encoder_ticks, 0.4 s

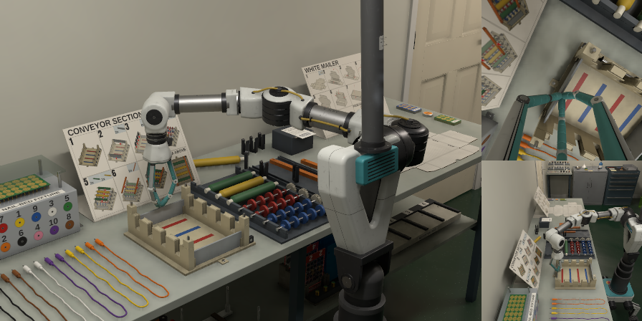R joints 102 -12 -100 38 -79 88 50, 635 197 74, 2 -1 -100, -100 1 -2, 0, tips 0 -5 200, 5 3 200, -5 3 200. Torso joints 275. Base. Camera -959 1291 1033, 69 -61 -39, -66 -75 1
3206,1910,915,2477,1144,3047,2612,0,0,-5,200,5,3,200,-5,3,200,275,0,0,2048

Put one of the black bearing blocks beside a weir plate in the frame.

3252,1942,936,2512,1161,3087,2600,15,0,-17,199,14,9,199,-15,8,200,275,0,0,2048
